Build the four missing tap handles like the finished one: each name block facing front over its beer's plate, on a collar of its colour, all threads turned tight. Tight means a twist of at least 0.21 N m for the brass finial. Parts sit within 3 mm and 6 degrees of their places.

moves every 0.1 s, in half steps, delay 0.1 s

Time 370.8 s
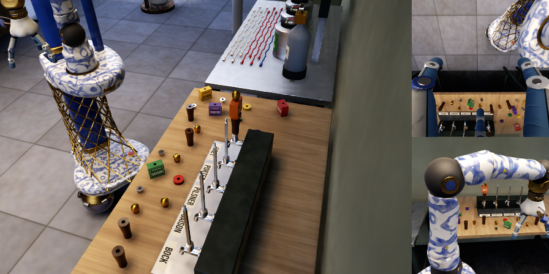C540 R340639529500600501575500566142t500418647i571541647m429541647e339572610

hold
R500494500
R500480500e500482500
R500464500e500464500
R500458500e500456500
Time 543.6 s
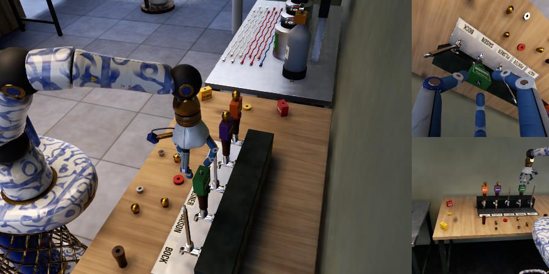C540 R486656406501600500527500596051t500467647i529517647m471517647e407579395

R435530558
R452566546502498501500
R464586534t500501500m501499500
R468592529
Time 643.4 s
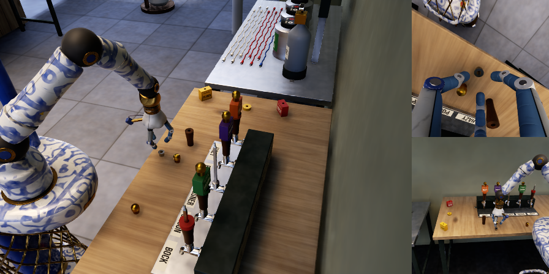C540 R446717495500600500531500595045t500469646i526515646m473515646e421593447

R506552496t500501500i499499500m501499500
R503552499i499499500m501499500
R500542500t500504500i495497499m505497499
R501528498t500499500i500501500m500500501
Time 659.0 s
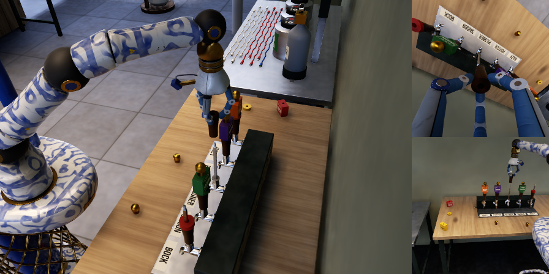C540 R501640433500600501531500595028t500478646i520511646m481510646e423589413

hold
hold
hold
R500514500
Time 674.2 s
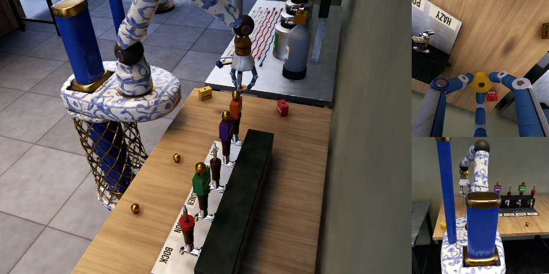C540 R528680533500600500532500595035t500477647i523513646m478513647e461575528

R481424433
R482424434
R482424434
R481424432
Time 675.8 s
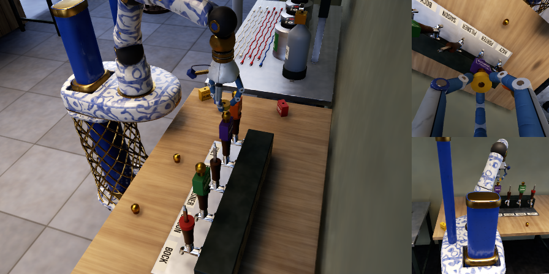C540 R508648457500600501532499595035t500477647i523513646m478513647e444576509

R473516401
R475518408
R480518429
R489514453
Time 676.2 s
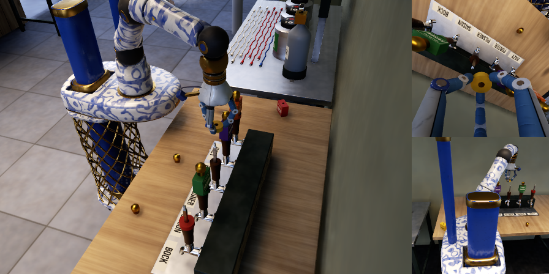C540 R502651436500600501532499595035t500477647i523513646m478513647e447586497

R493508477i489495496
hold
R500498500
R500498500498500499500
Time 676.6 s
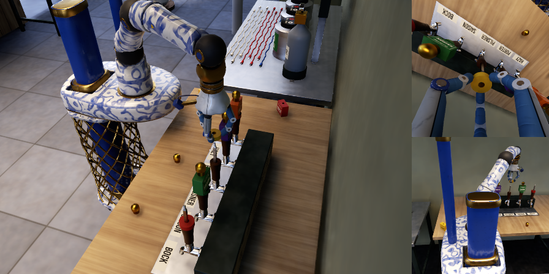C540 R501653432500600501532499595035t500477647i523514646m478513647e448590493

hold
hold
hold
R503514504
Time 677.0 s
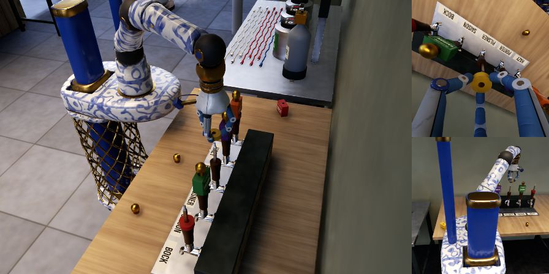C540 R501653432500600500532500595035t500477647i523514646m478513647e447590493

R501528507
R500530504
R501528503
R502528501
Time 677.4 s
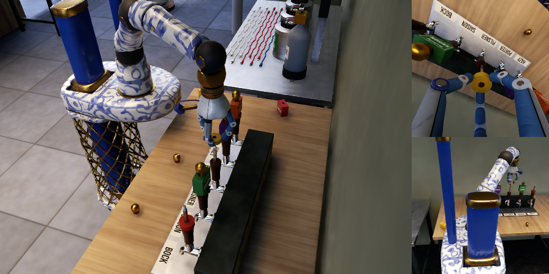C540 R501659433500600500532500595035t500477647i523514646m478513647e447590493

R500526500
R500528500
R500532500
R500540500
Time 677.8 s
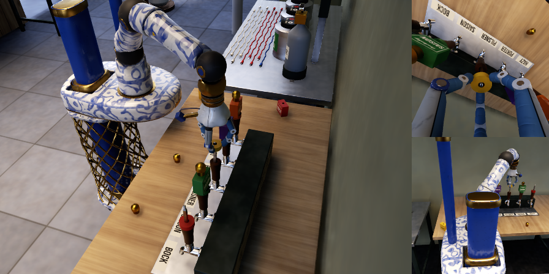C540 R501665433500600500532500595035t500477647i523514646m478513647e447590492

R500546500
R500544500
R500540500
R500530500
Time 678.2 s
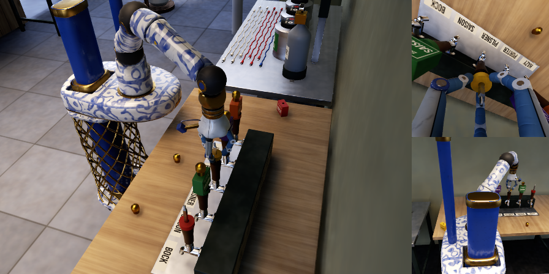C540 R501675433500600500532500595035t500477647i523514646m478513647e447592491

R500520500t500506498i492495497m509495497
R500510500t500502499i497498499m503498499
Rt500499500i501500500m499500500
Rt500499500i501501500m499501500
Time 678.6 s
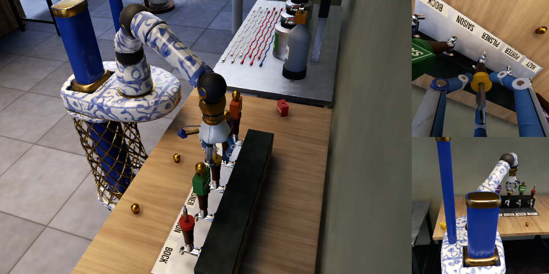C540 R501679433500600500532500595036t500476647i523514646m477513647e447593490

Rt500498500i502501500m498501500
Rt500498500i502502500m498501500
Rt500493500i505503500m496503500
Ri504502500m497502500
Ri502501500
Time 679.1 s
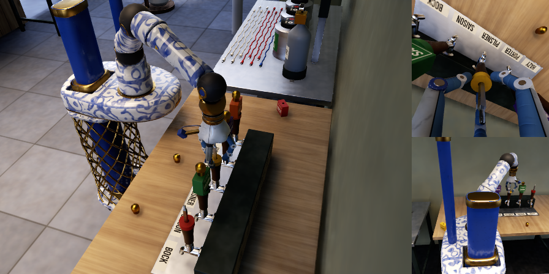C540 R501679433500600500532500595043t500472647i526516646m474515647e447593490

hold
Ri499499500
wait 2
Rt500497499i502501500m497501499
hold
Rt500498500m498501500
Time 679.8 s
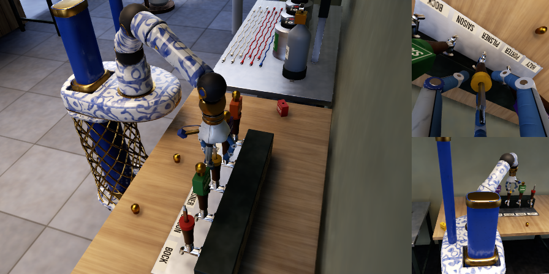C540 R501679433500600500532500595049t500467647i528516646m472516647e447593490

hold
R500488500t500498500i502501500m498501500
R500466500
R499438502m499501500
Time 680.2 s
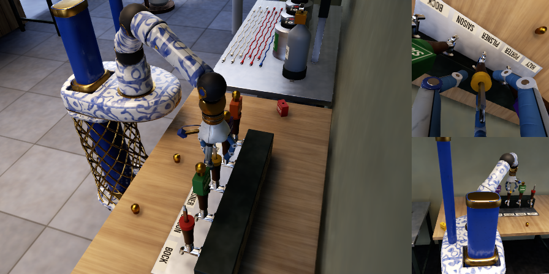C540 R501678433500600500532500595054t500465647i530517647m470517647e447593490

R499414502
R500408518500504500500
R500414542500508500500e484460534
R497432567500510500500
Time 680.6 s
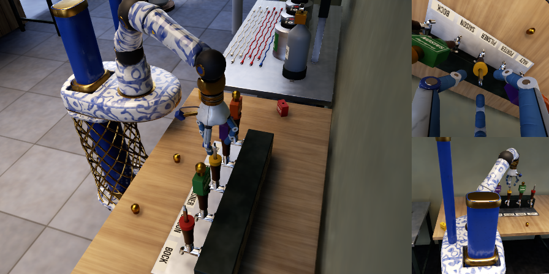C540 R501661434500600500533500594057t500463646i531518647m468518647e446588494

R497450587502510501500
R498466598502512501500
R497482605502512501500
R496494607502512501500
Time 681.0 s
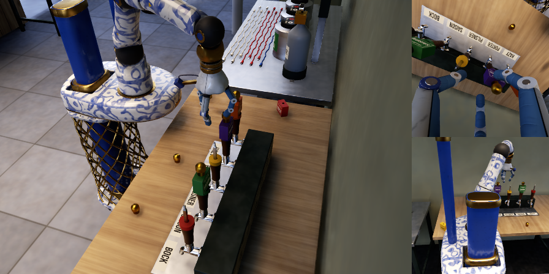C540 R501649452500600499541501591057t500463646i531518647m468518647e441576507

R496504607502512501500
R496510607502512501500
R496514607502512501500
R495522604502512501500
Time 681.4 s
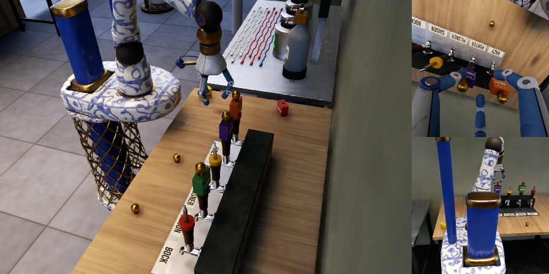C540 R500649476500600499549501587057t500463646i531518647m468518647e436567524

R497530600502512501500
R498536598502512501500
R496540598503512499500
R497544596503512499500
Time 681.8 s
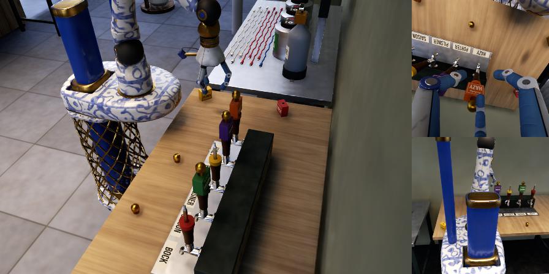C540 R499655498500600499557501582057t500463646i531518647m468518647e433563537

R498548594502512501500
R499550592502512501500
R497550591503512499500
R495550590503512499500
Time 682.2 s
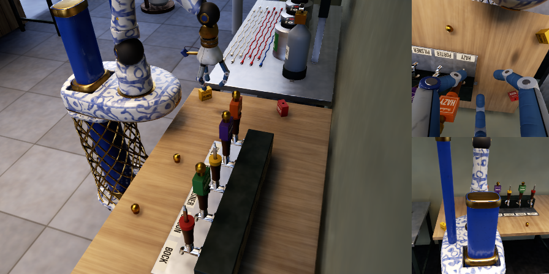C540 R499666519500600499565501576057t500463646i531518647m468518647e432562543

R497552591502512501500
R495552590502512501500
R492552591503512499500
R490552592503512499500
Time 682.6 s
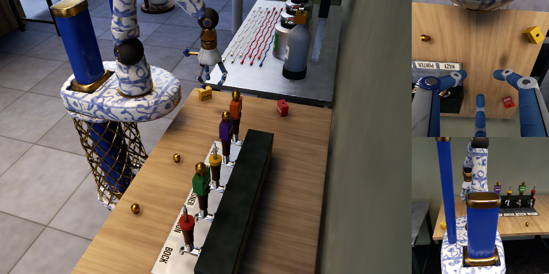C540 R497678540499600499571501570057t500463646i531518647m468518647e435563544

R488552592500512500500
R487550589500512500500
R483552592503512499500
R482552591503514499500
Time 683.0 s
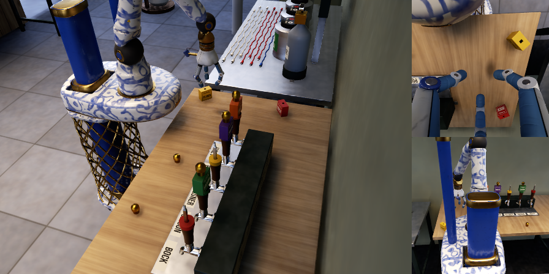C540 R495689560500600499577501563057t500463646i531518647m468518647e444565543

R478552589502514501500
R476550588502512501500
R474550587503512499500
R476542575503510499500
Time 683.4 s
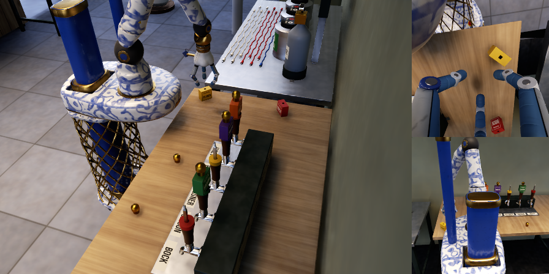C540 R490701580499600499583501556057t500463646i531518647m468518647e458570550

R481530555502508501500
R489518532500506500500
R496508514501502498500
hold
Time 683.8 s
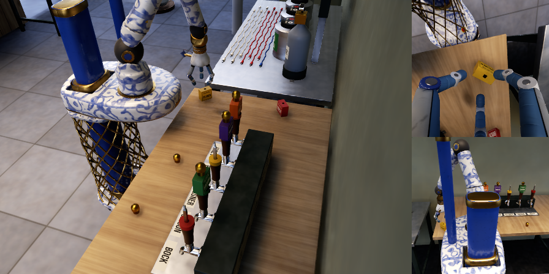C540 R486708593499600499587501550057t500463646i531518647m468518647e464574560

hold
hold
hold
R505518494i499500500m501499500
